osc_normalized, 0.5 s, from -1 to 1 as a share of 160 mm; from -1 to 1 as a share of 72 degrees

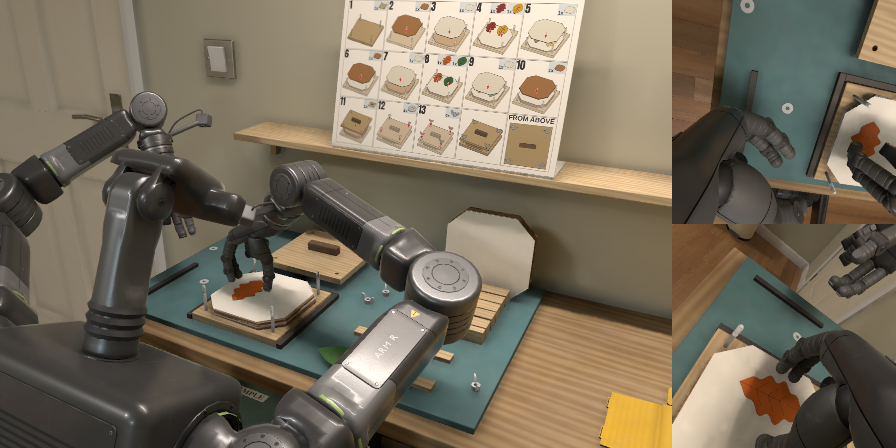R 520 97 71, 0 0 -100, 9 100 0, 60, tips 15 9 125, 24 85 126, 6 84 125, -10 40 66, -22 39 59. L 527 246 149, -51 -72 -46, -35 -32 88, 37, tips 14 -21 124, 24 -73 125, 6 -73 125, -10 -41 66, -21 -39 59. Base. Camera -238 -512 578, 80 46 -39, 49 -87 -1

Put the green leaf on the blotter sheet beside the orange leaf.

[-0.141, -0.481, 0.079, 0.000, -0.005, -0.400, -0.26, 0.000, 0.000, 0.000, 0.000, 0.000, 0.000, 0.000, 0.000, 0.000, 0.000, 0.000, 0.000, 0.000, 0.000, 0.000, -0.001, -0.002, 0.001, 0.000, 0.000, 0.000, 0.25, 0.000, 0.000, 0.000, 0.000, 0.000, 0.000, 0.000, 0.000, 0.000, 0.000, 0.000, 0.000, 0.000, 0.000, 0.000, 0.000, 0.000, 0.000]
